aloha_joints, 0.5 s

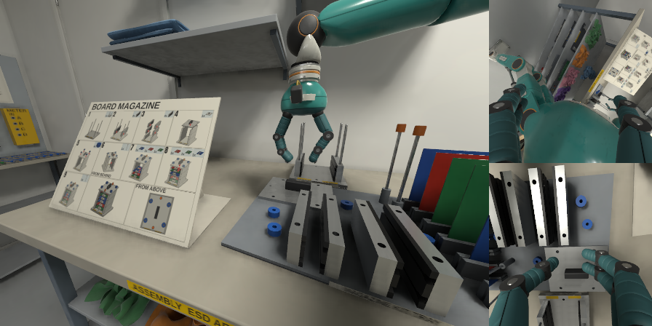R joints 72 107 -64 120 107 -82 11, 330 -408 143, -7 4 -100, 94 34 -6, 34, tips 0 -26 145, 12 25 146, -12 25 147. L joints -53 30 53 132 -60 87 -59, 94 362 85, 40 -71 -58, 61 -27 75, 126, tips 0 75 145, 12 -74 147, -12 -74 147. Torso joints 476. Base. Head -46 16. Camera 173 -67 226, 67 -69 -28, -72 -70 0
[-0.924, 0.525, 0.918, 2.297, -1.050, 1.517, -1.034, 1.00, 0.000, 0.075, 0.145, 0.012, -0.074, 0.147, -0.012, -0.074, 0.147, 1.258, 1.864, -1.122, 2.088, 1.875, -1.431, 0.192, 0.27, 0.000, -0.026, 0.145, 0.012, 0.025, 0.146, -0.012, 0.025, 0.147, 0.476, 0.000, 0.000, 0.000, -0.801, 0.280]

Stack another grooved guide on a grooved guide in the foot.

[-0.925, 0.524, 0.918, 2.298, -1.051, 1.516, -1.033, 1.00, 0.000, 0.075, 0.145, 0.012, -0.074, 0.147, -0.012, -0.074, 0.147, 1.334, 1.785, -1.263, 2.277, 1.875, -1.360, 0.425, 0.27, 0.000, -0.026, 0.145, 0.012, 0.026, 0.146, -0.012, 0.025, 0.147, 0.476, 0.000, 0.000, 0.000, -0.801, 0.280]
